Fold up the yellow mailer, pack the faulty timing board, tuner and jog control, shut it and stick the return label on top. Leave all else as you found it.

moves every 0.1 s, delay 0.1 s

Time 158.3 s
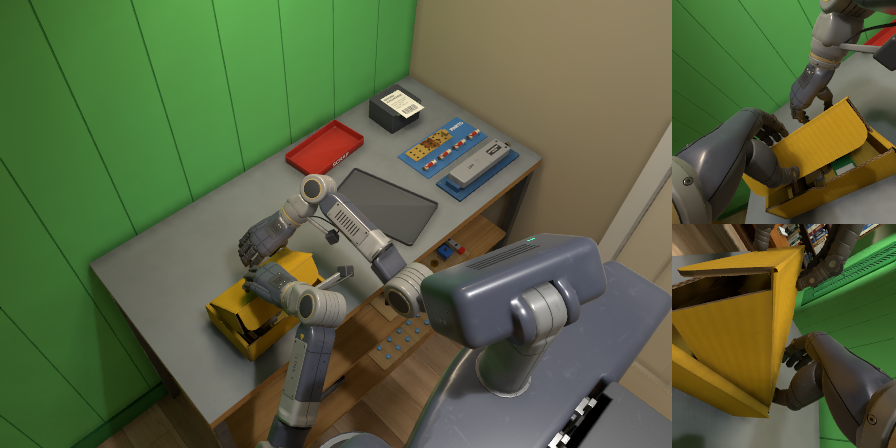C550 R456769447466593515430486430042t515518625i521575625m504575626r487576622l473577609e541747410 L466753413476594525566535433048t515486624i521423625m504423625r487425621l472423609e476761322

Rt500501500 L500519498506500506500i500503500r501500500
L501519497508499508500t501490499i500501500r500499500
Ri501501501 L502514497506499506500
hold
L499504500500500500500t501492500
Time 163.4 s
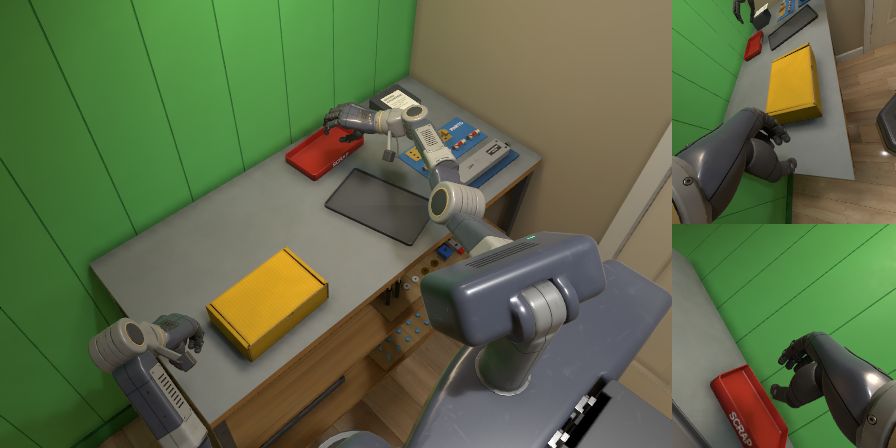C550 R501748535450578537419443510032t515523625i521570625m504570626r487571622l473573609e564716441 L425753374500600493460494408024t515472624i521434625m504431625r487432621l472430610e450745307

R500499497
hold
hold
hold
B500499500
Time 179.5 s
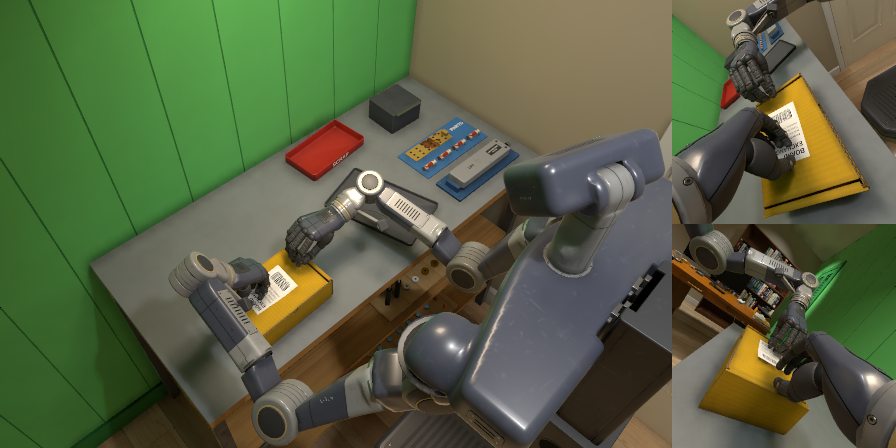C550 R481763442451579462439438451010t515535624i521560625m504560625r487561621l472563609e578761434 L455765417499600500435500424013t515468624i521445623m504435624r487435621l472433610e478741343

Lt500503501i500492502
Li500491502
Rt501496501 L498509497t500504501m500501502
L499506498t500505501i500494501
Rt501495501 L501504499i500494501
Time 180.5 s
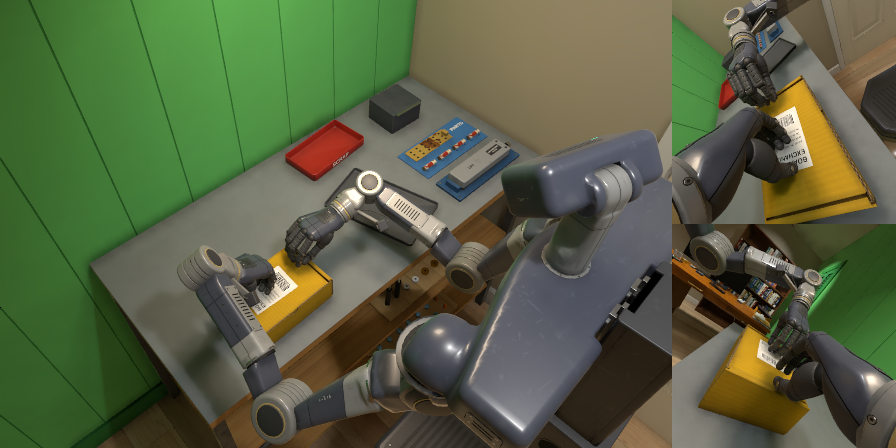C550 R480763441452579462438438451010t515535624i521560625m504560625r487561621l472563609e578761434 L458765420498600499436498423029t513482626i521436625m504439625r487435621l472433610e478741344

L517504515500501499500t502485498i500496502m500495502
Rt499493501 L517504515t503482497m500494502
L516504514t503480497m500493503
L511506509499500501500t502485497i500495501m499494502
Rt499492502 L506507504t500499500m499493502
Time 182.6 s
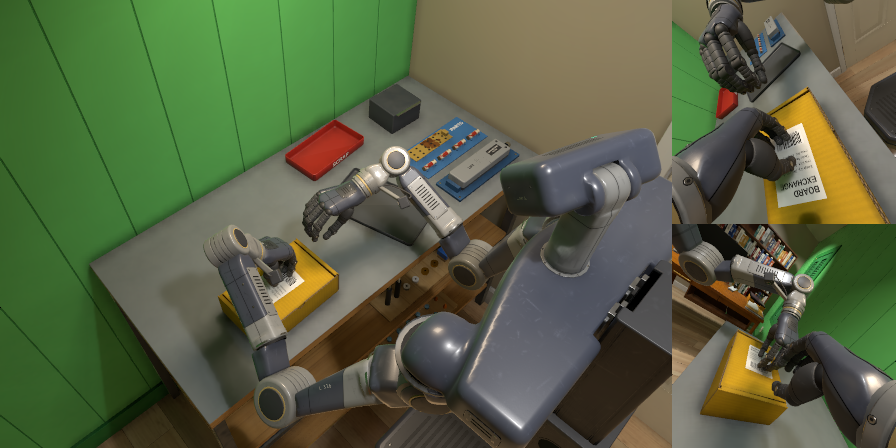C550 R494747449455585473426447458025t515527624i521567625m504567625r487567621l473569609e581762436 L470764431498600497436496424024t515471624i521433626m504431627r487435621l472433610e479742351

R516492504503509494500t500496500i500504500m500504500r500504500l500504500 L504510503m500505498
R516492504503508494500t500496500i500504500m500504500r500504500l500504500 L502509500i500501500m500503499
R515491504503508494500t500496500i500504500m500504500r500504500l500504500 Lm500501500
R515491504503509494500t500495500i500504500m500504500r500505500l500505500
R515491505503509494500i500503500m500503500
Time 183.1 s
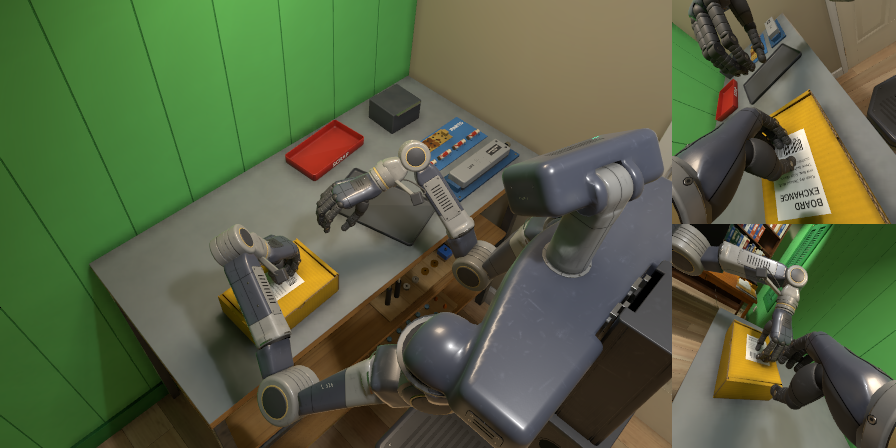C550 R502743452461591485414458469037t515521624i521573625m504573625r487574621l473576609e583763436 L471765432498600498436498424018t515471624i521438625m504437625r487435621l472433610e480743351

R515492505503508494500t500495500i500505500m500505500r500504500l500504500 Lm500499501
R514492504502508495500r500503500l500503500 Li500497501
R509495502501505497500
Li500496501m500498501
hold
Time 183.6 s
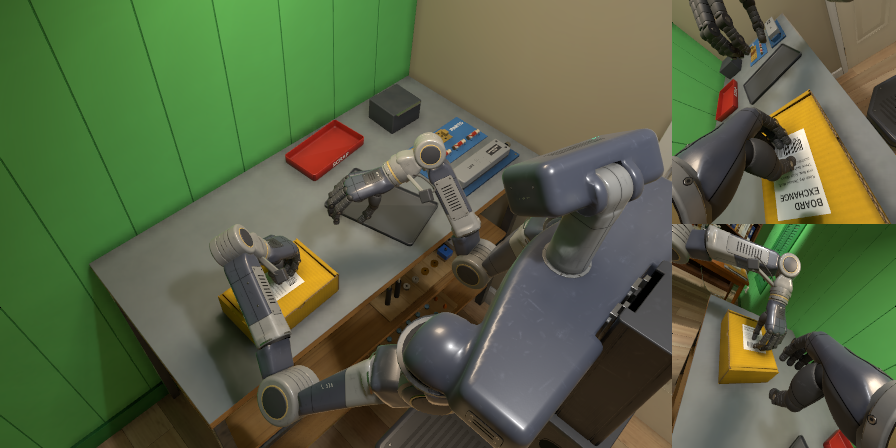C550 R508740454466594491409465478047t515516624i521578625m504578625r487578621l473580609e583762437 L471765432498600498436498424018t515471624i521437625m504437625r487435621l472433610e480743351

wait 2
Li501496502m500498502
R499500499 Li501495502
Lm499497502
hold
L500508498i500494501
hold
L500507498m500496502
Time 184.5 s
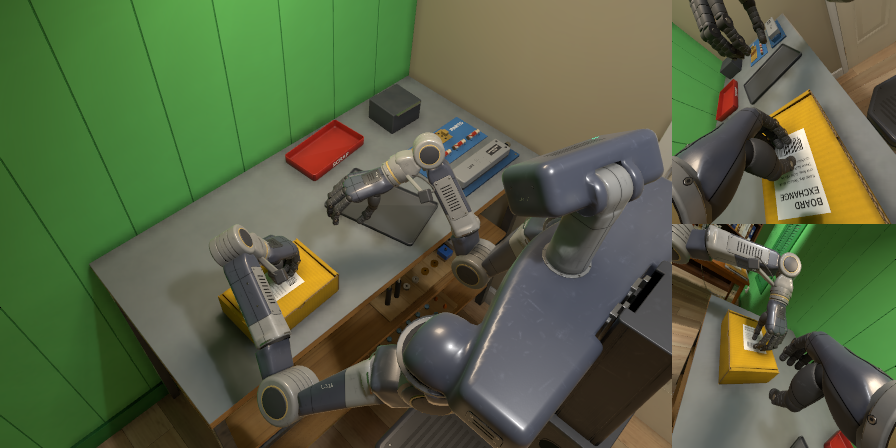C550 R508740453467594491409465477047t515516624i521578625m504578625r487578621l473580609e582762437 L471765432498600499436498424018t515471624i521437625m504437625r487435621l472433610e480743351

L500499498
L498488497i501494501
L494475492500500500500i500498500e491487498
R502498499501500500500 L490467485501499500500t500503500m500499499r500498500l500498500e489485493
L484471475504495498500i500502499e494493484
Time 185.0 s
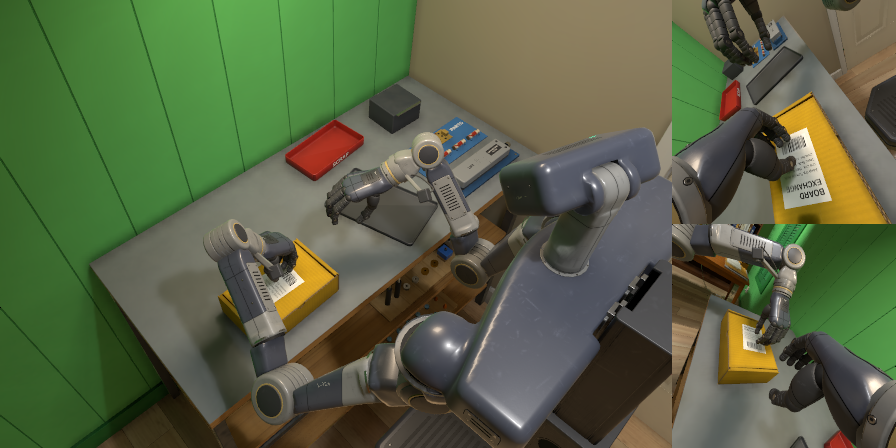C550 R508740454467594492409466477047t515516624i521578625m504578625r487578621l473580609e582762437 L468756429498600498436498423024t515471624i521432626m504433627r487435621l472432610e477739350

L478478467507492496500t500504500i500500499m500498499r500496500l500496500
L475484462508490496500t500503500i500498500r500496500l500496500
L474488460508489496500t500504500i500497500m500497499r500496500l500496500
L475488461509489495500t500504500i500496500m500496500r500496500l500496500
R501500500 L475488461509489495500
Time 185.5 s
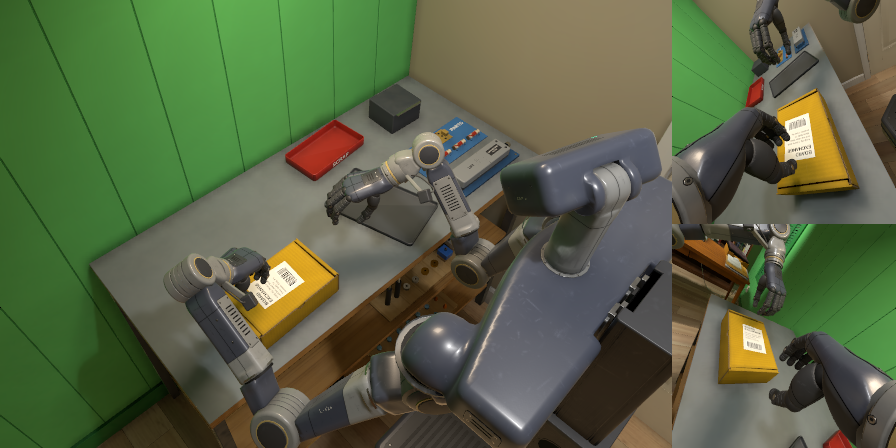C550 R508740453467594492409466477047t515516624i521578625m504578625r487578621l473580609e582762437 L455748412504599512450512414031t515476624i521430625m504430625r487429621l472427610e478741338

L475488461509489495500t500504500i500495500m500496500r500496500l501496500e505503477
L475489461508489495500t500504500e505501478
L475488460508489496500t500505500i500495500m500495500r500495500l500495500e504500481
L478489463508490496500e504499484
L487493478505494497500
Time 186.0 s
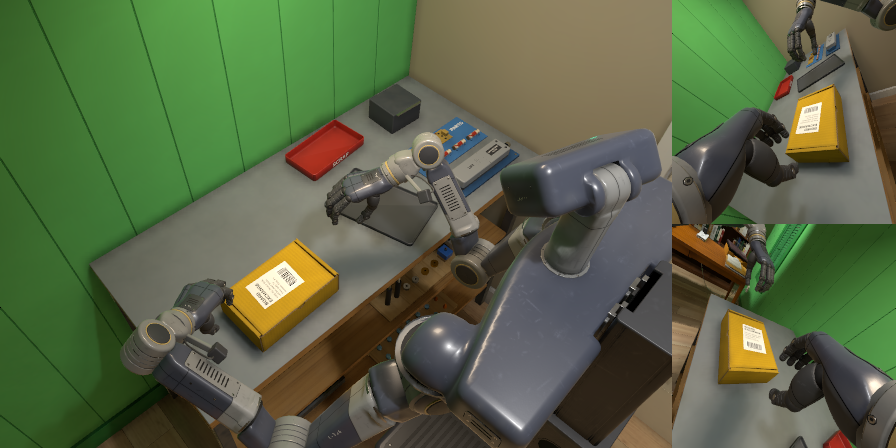C550 R507740453467594492409466477047t515516624i521578625m504578625r487578621l473580609e582762437 L441741391509595530470531410044t515482624i521423625m504424625r487423621l472421610e481743326

L496497493
hold
hold
hold
hold
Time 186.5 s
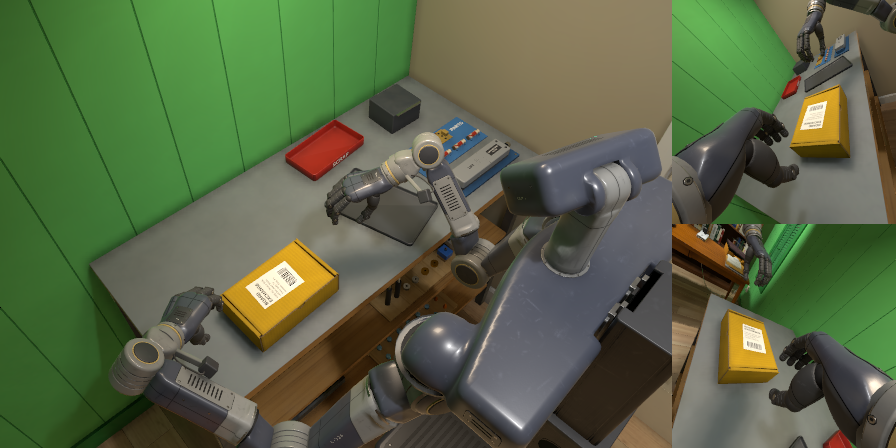C550 R507740454467594492409466477047t515516624i521578625m504578625r487578621l473580609e582762437 L439740388510594533474534410046t515483624i521422625m504422625r487422621l472420610e482743324

L503499500
L503499501
hold
hold
hold
hold
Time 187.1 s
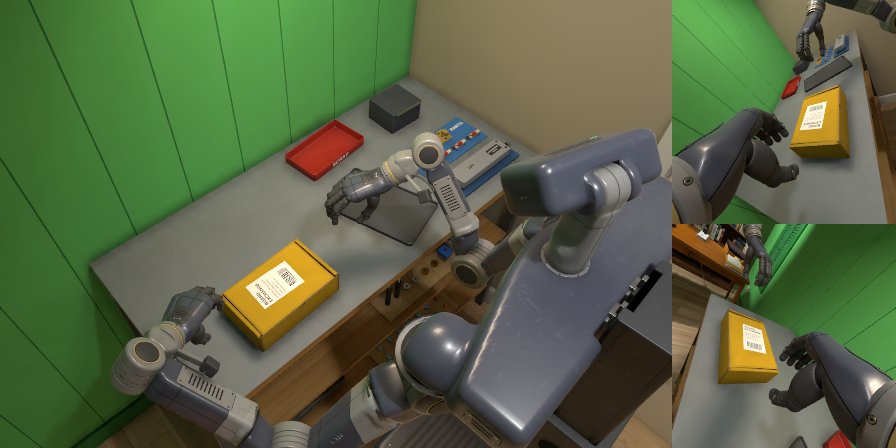C550 R507740453467594492409466477047t515516624i521578625m504578625r487578621l473580609e582762437 L439740388510594533474534410046t515483624i521422625m504422625r487422621l472420610e482743324

hold
hold
hold
hold
hold
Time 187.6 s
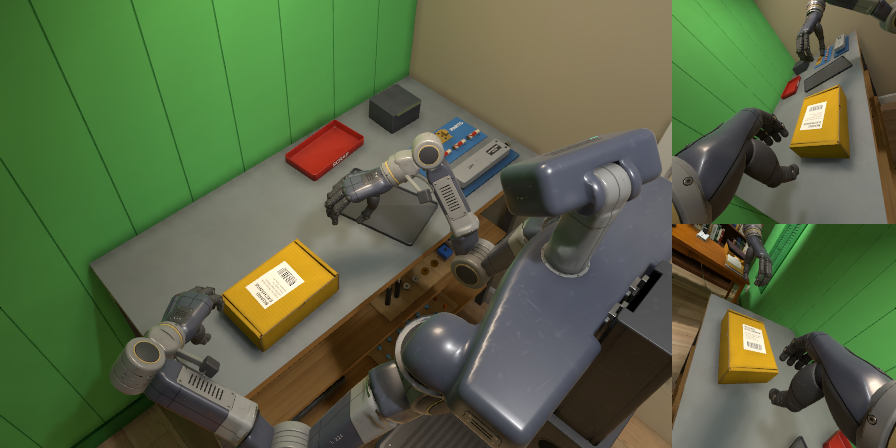C550 R507740453467594492409466477047t515516624i521578625m504578625r487578621l473580609e582762437 L439740388510594533474534410046t515483624i521422625m504422625r487422621l472420610e482743324

done
